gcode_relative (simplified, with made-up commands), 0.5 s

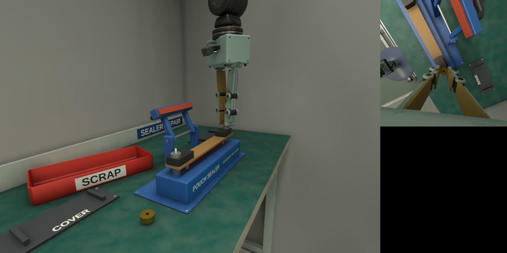R 650 -188 131, 0 0 -100, 82 -57 0, 24. Camera 404 424 257, 52 -82 -23, -85 -53 -3

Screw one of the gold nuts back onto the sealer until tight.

G91 G1 X0.5 Y-0.8 Z0.0 A-0.1 B0.3 C-44.8 S0.0
